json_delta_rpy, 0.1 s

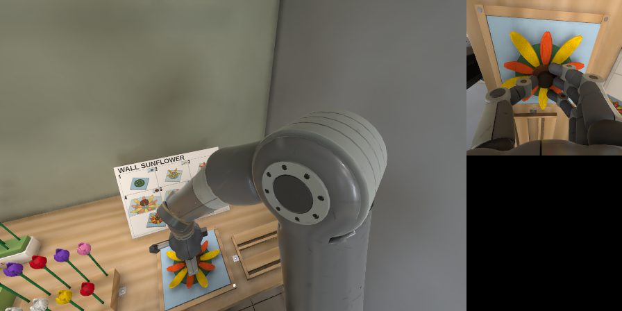R 372 249 67, 6 2 -100, 97 22 6, 28, tips 0 -24 175, 30 17 176, 0 27 178, -30 17 176. Base. Camera 26 146 751, 80 -10 -60, -13 -99 0

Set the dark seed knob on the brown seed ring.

{"arm": {"position": {"x": -0.1, "y": 0.9, "z": -0.3}, "rotation": {"roll": 0.0, "pitch": -0.2, "yaw": -10.2}, "grip": 0.08}}
